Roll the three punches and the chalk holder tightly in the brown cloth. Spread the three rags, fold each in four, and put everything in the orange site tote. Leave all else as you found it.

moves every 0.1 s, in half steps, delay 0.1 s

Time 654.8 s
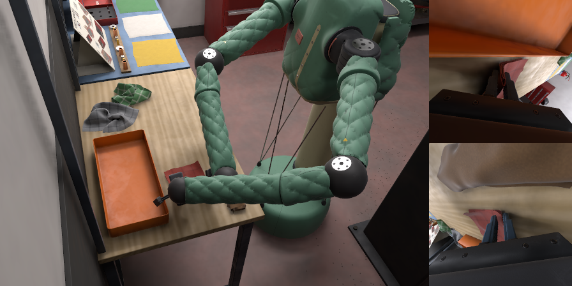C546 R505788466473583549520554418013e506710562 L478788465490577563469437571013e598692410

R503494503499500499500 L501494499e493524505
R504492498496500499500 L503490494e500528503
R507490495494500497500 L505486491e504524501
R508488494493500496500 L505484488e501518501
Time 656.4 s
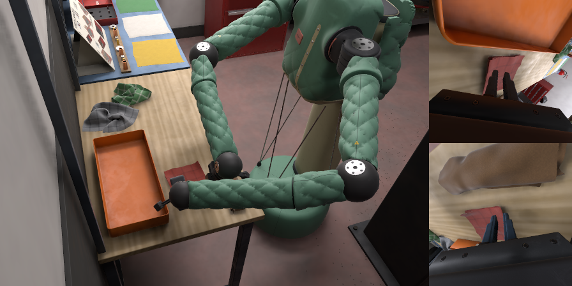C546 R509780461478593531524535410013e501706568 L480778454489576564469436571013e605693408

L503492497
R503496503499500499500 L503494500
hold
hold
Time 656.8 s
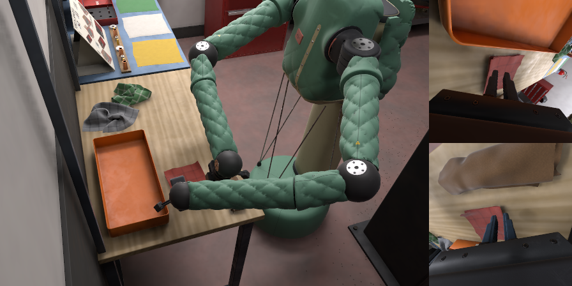C546 R509779461479593529524534409013e500706568 L480777453489576564469436571013e606692407

L502496504
R502494504500500500515 L502494504499500501527
R500488508497500500500 L500490503497498500500
R500478518494500500500 L500480500493496496500e486490504
R498458536489498498500e471498538 L500460497487492491500e483472501
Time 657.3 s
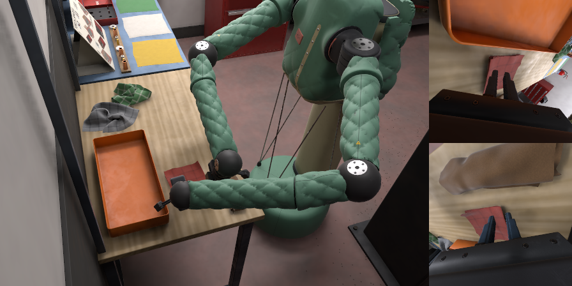C546 R509779461479594529524533409028e499706569 L480777453489577563469437571023e606692407

R496440553486498495500e455494559 L497440497481488488500e483462507
R494430567481498494500e445490579 L493432502477482487500e480458504
R493432574480500493500e445494588 L488436508476480484500e472460510
R486442581478506491500 L478448521481476485500e460462512
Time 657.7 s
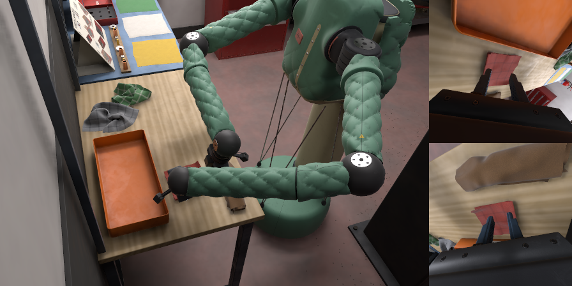C546 R508768470481596519526524406028e489703583 L479767452490584553459448575040e606683407

R481460587480514490500 L469464534485472487500e444472517
R477474595480518490500 L464474543487468488500
R476480599481520488500 L459476549488468486500
R476480599479520487500 L460478550488468486500
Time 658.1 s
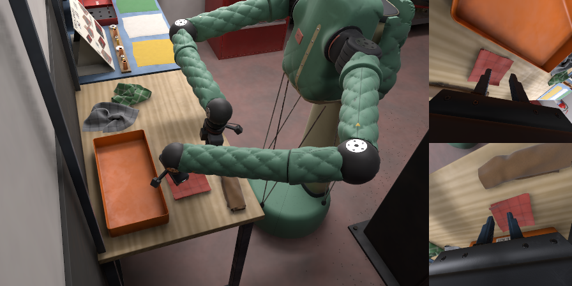C546 R504759488488599505520507402028e477704608 L473759458489591540439462570040e599675409

R477482600479520487500 L462480552489468488500e428474529
R476480602479520487500 L462478552488466489500e428470532
R476480599481520488500 L463478550488468489500e424472537
R474480598481522488500 L462480552489468488500e420476541
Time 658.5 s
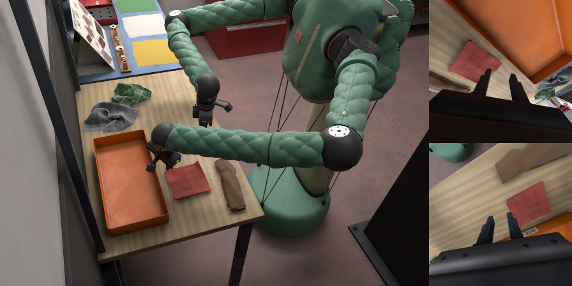C546 R499756508496599491506491401028e471709636 L464756468490595530421474556040e587668414

R475480596479520487500 L460480550489468488500e420476544
R475484591481520485500 L462478549488468489500e420478547
R475488585482522484500 L462480549488468489500e423478549
R474494576482524481500 L462484552489466488500e418482555
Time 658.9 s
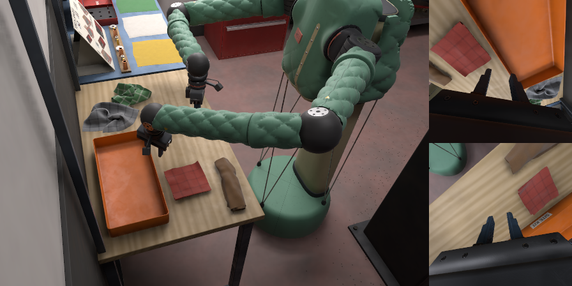C546 R493752528503597476490477403028e471714664 L456752478492598520409485537040e574661422

R476496572482524478500 L458486556491466489500e417484560
R474498571482524475500 L454494561493466493500e417488563
R473498569482524475500 L451504564494466495500e417498565
R472498567483524477500 L448508564496464496500e417506568
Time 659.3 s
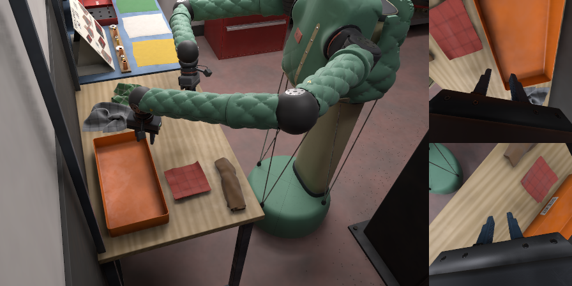C546 R488752544512592462469467411028e477721689 L446750490495599512401494514040e560655433

R473498569483526477500 L446510567496464496500e416510572
R474498568482524475500 L446508567496464496500e419512575
R472498567482524475500 L448510567496464496500e422514578
R472498567482524475500 L448510567497464497500e422520581
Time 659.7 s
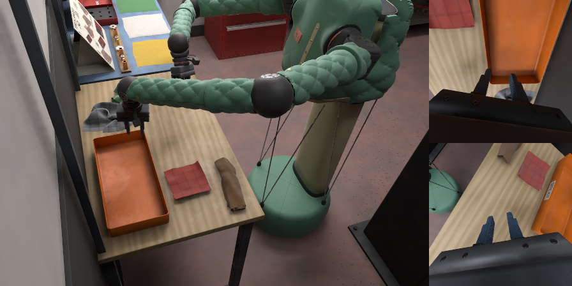C546 R482751558519584449448464423028e486725709 L435752503496600508401497489040e545654445

R472496567483526477500 L447510565497464497500e425522583
R472498567485524475500 L448510564496464499500e428522586
R472498561483522474500 L450510562494464497500e431528589
R472498555483522474500 L448510564496464496500e434530594
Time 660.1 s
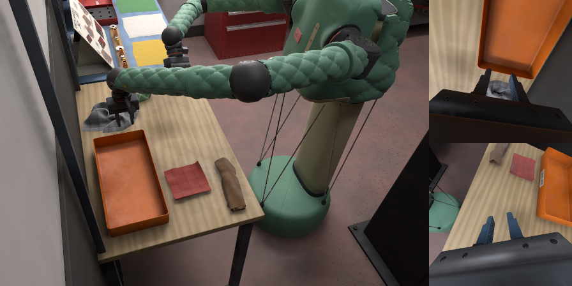C546 R475752572523573435429467438028e498727728 L423755517497600504407499463040e532655461

R474502552484520473500 L447512565497464497500e433538598
R476502548486518471500 L448512561497466497500e440542597
R476504545486516468500 L451518558497466497500e443552597
R476504545484516467500 L451534558499466499500e442560604
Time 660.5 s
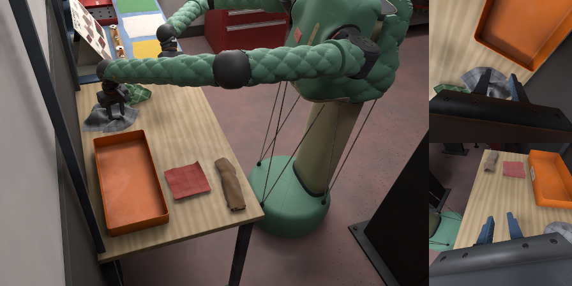C546 R469752584525560424415476453028e508728740 L412758530500600501420500441040e521658478

R476504545484516470500 L451548555497468500500e449576602
R478502542486514471500 L454554548499470501500e456580597
R479502538489512474500 L461554540499474501500
R486498525490510481500 L474538525500482503500
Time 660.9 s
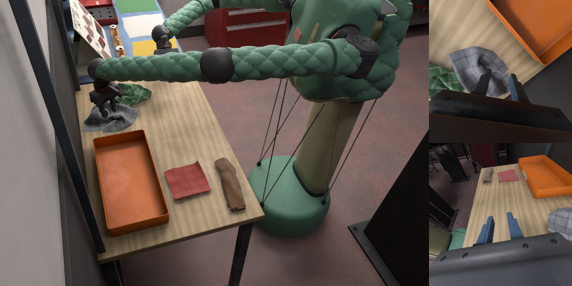C546 R463754594528545415407492465028e516730747 L401768542501600500436501423040e512669496

R492498515494506489500 L488522516501490501500
R499496504498502496500 L496504504
L501500501499498501500
hold
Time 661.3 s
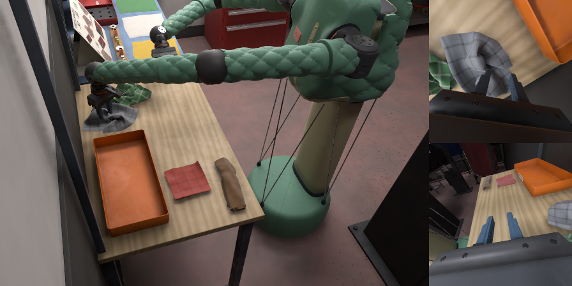C546 R461754598528538412405500469028e519730749 L397774547501600500443501418040e509675502

R503498500
hold
hold
hold
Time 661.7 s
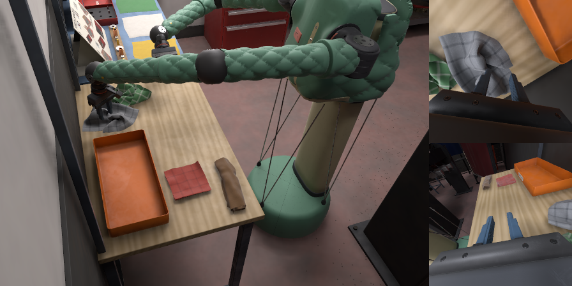C546 R461754598528538412405500469028e519730749 L396774547500600499444500417040e509675503

hold
hold
R504496496
R505496494
hold
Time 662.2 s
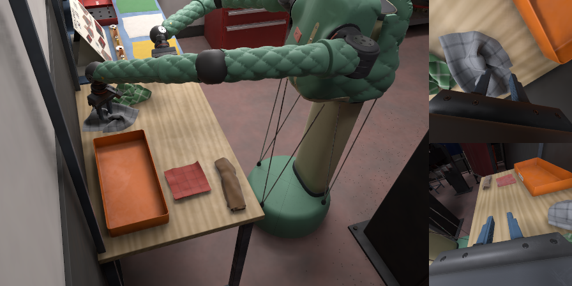C546 R461754597528538412405500469028e519730749 L397774547500600500444500417040e509675503

R503498497
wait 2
L504498498
L504502498500502500500
L505512497500504500500
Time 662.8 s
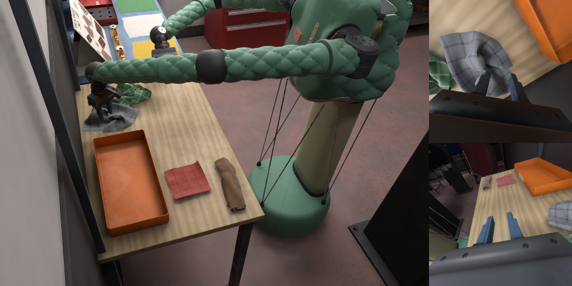C546 R461754597528538412405500469028e518731749 L397774547500600499444500417040e509675503

L507520495501504501500
L507526495501506501500
L507528495500508500500
L507532495500508500500
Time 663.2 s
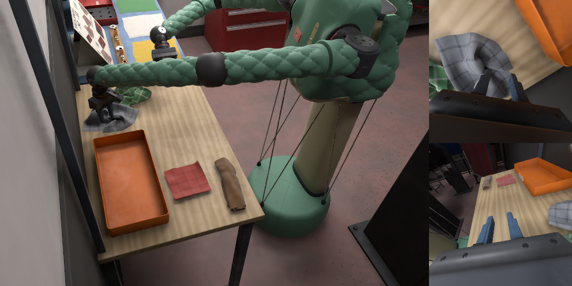C546 R461754597528538412405500469028e518731749 L397779546500600500441500419040e509678502

L507532495500506500500e493546529
L507530495500506500500e496542529
R504496498 L507522498501506501500e492538527
L505514497e494536524
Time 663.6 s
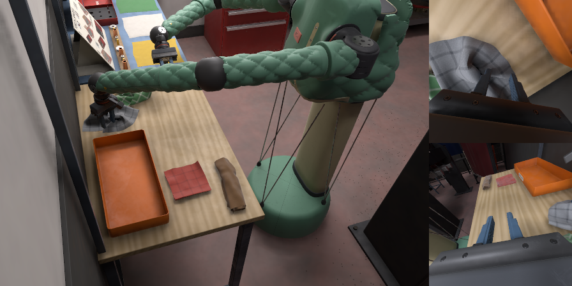C546 R461754597528538412405500469028e518731749 L398786546500600500437500422040e509682503

L505508497500502500500e494540524
Le494534524
hold
L504498498
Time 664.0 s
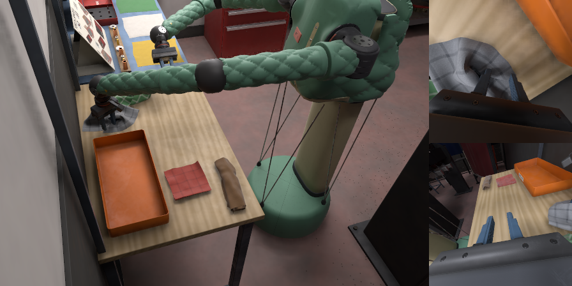C546 R461754597528538412405500469028e518731749 L398788545500600501435501424040e509684503

hold
L504498498
L504506498
L504516498
L503514500
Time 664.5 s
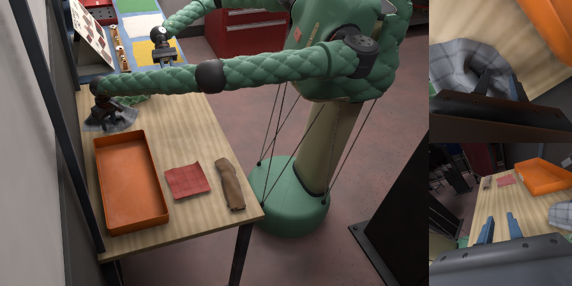C546 R461754597528538412405500469028e518731749 L398789545500600500435501424040e509685502

L501504499
hold
hold
L503502500
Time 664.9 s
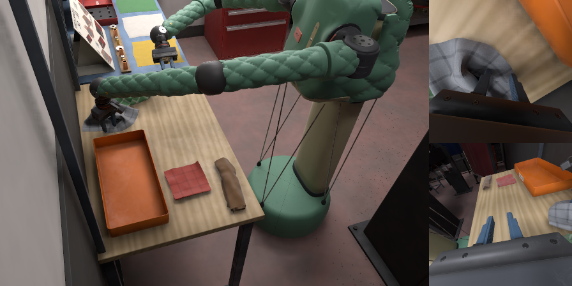C546 R461754597528538412405500469028e518731749 L398791545501600501435501424040e509686503

hold
hold
L503502497499500501490
L501502496499500501490
L500500494499500501490
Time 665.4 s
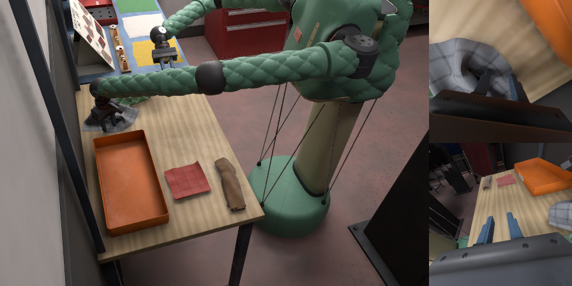C546 R461754597528538412405500469028e518731749 L398791545500600500435501424031e509686503

L498500493500500500495
L498500493
hold
hold
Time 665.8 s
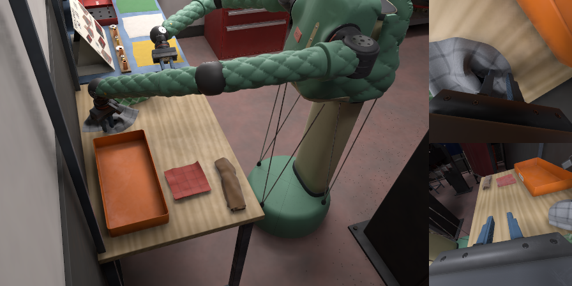C546 R461754597528538412405500469028e518731749 L397791544501600501436501424026e509687504

hold
L503500497499502501490
L503500494499502501490
L501500493499500501496
L498500493
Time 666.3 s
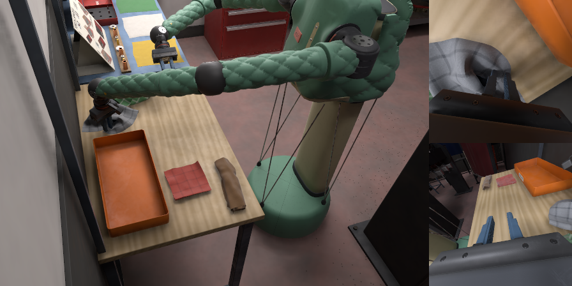C546 R461754597528538412405500469028e518731749 L397791544500600500435500424016e509687504

L500502494
hold
L503500497
hold
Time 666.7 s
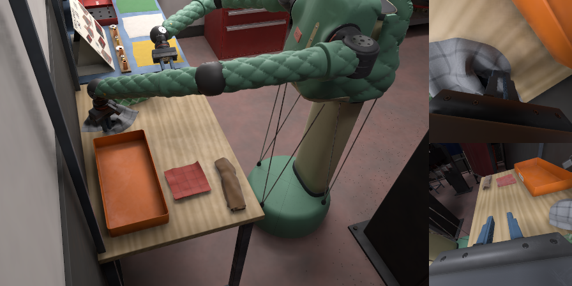C546 R461754597528538412405500469028e518731749 L396791543500600500435500424013e509688504

hold
hold
L504500498501500501494
L501500496501500501494
L498502493500500500494
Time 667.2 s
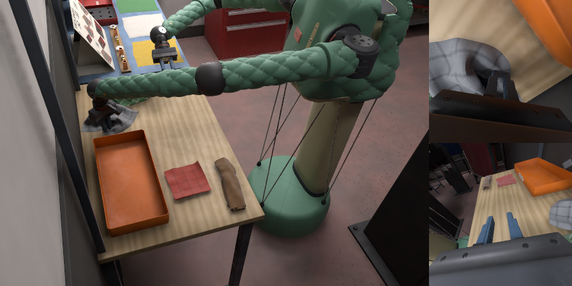C546 R461754597528538412405500469028e518731749 L396791543500600500435500424012e509688503

L498500493
L500500494
hold
L504500498500500500495
